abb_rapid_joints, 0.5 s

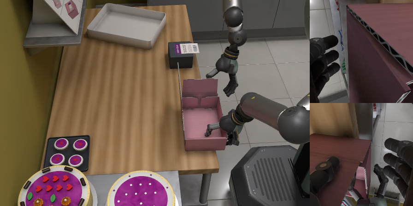R joints 85 39 -113 126 -47 -31 -17, 431 -58 906, 28 33 -90, -96 2 -29, 65, tips 0 -42 145, 23 41 147, 0 41 147, -23 41 147. L joints 81 41 -124 117 -32 -40 -35, 458 127 821, 38 -19 -90, 92 -3 40, 65, tips 0 42 145, 23 -41 147, 0 -41 147, -23 -41 146. Torso joints 802. Base. Camera 736 1035 1992, -2 -69 -73, -100 5 -2
T_ROB_R: MoveAbsJ [85.5,38.7,-112.7,125.9,-46.8,-31.0,-16.8], vmax, fine, tool0;
T_ROB_R: g_MoveTo 65.3;
T_ROB_R: Set_thumb [0.0,-42.2,144.8];
T_ROB_R: Set_index [23.0,41.1,147.1];
T_ROB_R: Set_middle [0.0,40.8,146.7];
T_ROB_R: Set_ring [-23.0,41.1,146.8];
T_ROB_L: MoveAbsJ [80.7,40.6,-124.3,117.2,-32.3,-39.9,-35.1], vmax, fine, tool0;
T_ROB_L: g_MoveTo 65.4;
T_ROB_L: Set_thumb [0.0,41.8,145.2];
T_ROB_L: Set_index [23.0,-41.1,146.6];
T_ROB_L: Set_middle [0.0,-41.3,146.7];
T_ROB_L: Set_ring [-23.0,-40.5,146.4];
Set_torso [801.8];
Set_base [0.0,0.0,0.0];

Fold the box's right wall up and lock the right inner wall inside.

T_ROB_R: MoveAbsJ [93.8,20.6,-111.7,122.9,-66.9,-27.6,11.8], vmax, fine, tool0;
T_ROB_R: g_MoveTo 66.6;
T_ROB_R: Set_thumb [0.0,-43.2,144.1];
T_ROB_R: Set_index [23.0,40.8,147.1];
T_ROB_R: Set_ring [-23.0,41.4,146.9];
T_ROB_L: MoveAbsJ [80.1,39.6,-124.2,115.0,-33.6,-36.1,-34.6], vmax, fine, tool0;
T_ROB_L: g_MoveTo 50.4;
T_ROB_L: Set_thumb [0.0,25.3,144.2];
T_ROB_L: Set_index [23.0,-41.6,146.6];
T_ROB_L: Set_middle [0.0,-41.7,146.7];
T_ROB_L: Set_ring [-23.0,-40.8,146.4];
Set_torso [800.8];
Set_base [0.0,-0.1,0.0];
